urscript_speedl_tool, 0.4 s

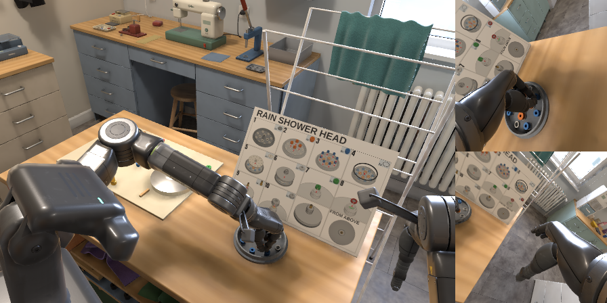R 331 494 372, 0 100 0, 55 0 84, 96, tips 15 -12 123, 21 106 124, 4 106 125, -13 107 122, -28 104 102. L 122 712 564, 0 100 0, -97 0 -25, 0, tips 15 -40 125, 17 -51 125, 6 -44 73, -10 -40 65, -21 -39 59. Base. Camera 748, 2 58 81, 100 -3 0

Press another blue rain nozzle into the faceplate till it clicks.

speedl(in_tool([0.000, -0.001, -0.001, 0.00, 0.00, 0.00]), a=5) # right
rq_move(0) # right
set_thumb([0.000, 0.000, 0.000]) # right
set_index([0.000, 0.000, 0.000]) # right
set_middle([0.000, 0.000, 0.000]) # right
set_ring([0.000, 0.000, 0.000]) # right
set_little([0.000, 0.000, 0.000]) # right
speedl(in_tool([-0.004, 0.004, 0.030, 0.00, 0.00, 0.00]), a=5) # left
rq_move(255) # left
set_thumb([-0.003, 0.016, 0.005]) # left
set_index([-0.004, -0.012, 0.006]) # left
set_middle([0.000, 0.000, 0.003]) # left
set_ring([0.000, 0.000, 0.003]) # left
set_little([0.000, 0.000, 0.001]) # left
set_base([0.000, 0.000, 0.000])
